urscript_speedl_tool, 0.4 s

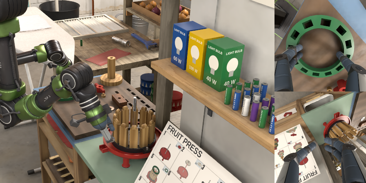R -66 741 1139, 33 85 41, -30 -31 90, 22, tips 0 -20 145, 12 19 147, -12 19 146. L -321 929 1811, 0 100 0, 43 0 90, 91, tips 0 53 147, 12 -55 148, -12 -56 148. Base. Camera 1773, 1 46 89, 100 -3 0

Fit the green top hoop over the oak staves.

speedl(in_tool([0.000, 0.000, 0.000, 0.00, 0.00, 0.00]), a=5) # right
rq_move(211) # right
set_thumb([0.000, 0.000, 0.000]) # right
set_index([0.000, 0.000, 0.000]) # right
set_middle([0.000, 0.000, 0.000]) # right
speedl(in_tool([0.000, -0.002, -0.034, 0.00, 0.00, 0.00]), a=5) # left
rq_move(0) # left
set_thumb([0.000, 0.012, -0.007]) # left
set_index([0.000, -0.006, -0.005]) # left
set_middle([0.000, -0.008, -0.003]) # left
set_base([0.000, 0.000, 0.000])
